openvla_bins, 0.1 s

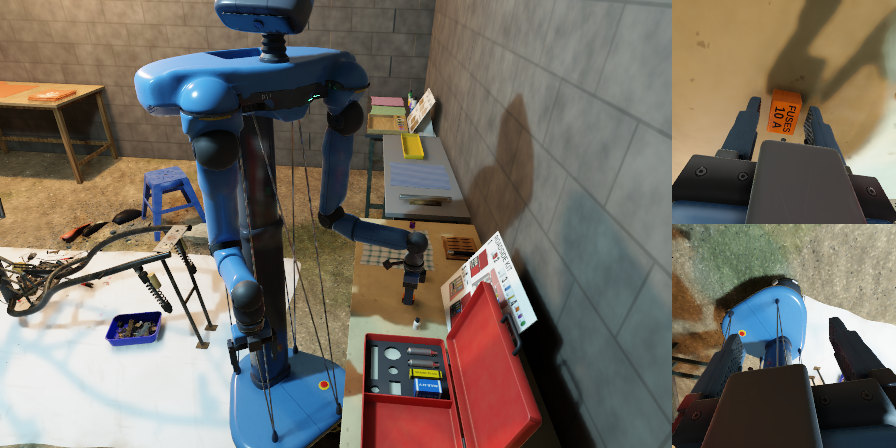R -218 364 1108, -2 86 51, -93 17 -33, 94. L 256 254 1452, -2 86 51, -26 49 -83, 50. Base. Camera 980, 2 -86 -51

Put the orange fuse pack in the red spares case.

128 128 128 128 128 128 255 128 128 128 128 128 128 57 128 128 128
